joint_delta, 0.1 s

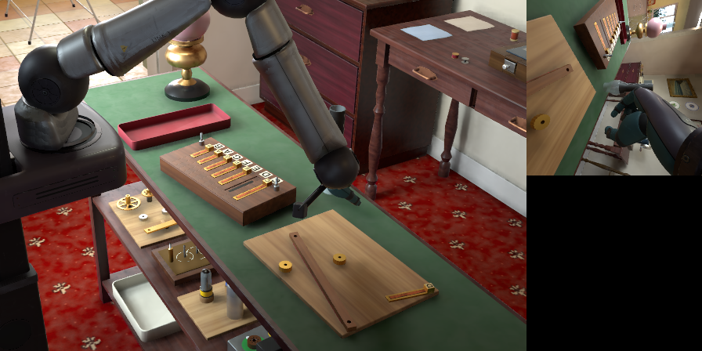R joints 35 62 -5 88 -101 -60 -18, 571 -202 131, 65 -5 -75, 10 99 3, 10, tips 15 29 124, 15 65 125, 6 43 74, -10 40 66, -22 39 59. Torso joints 815. Base. Camera -311 -1161 940, 49 71 -51, 83 -56 2

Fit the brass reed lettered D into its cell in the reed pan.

R547548490404489477522499t500500500i500500500m500500500r500500500l500500500 T499 B500500500
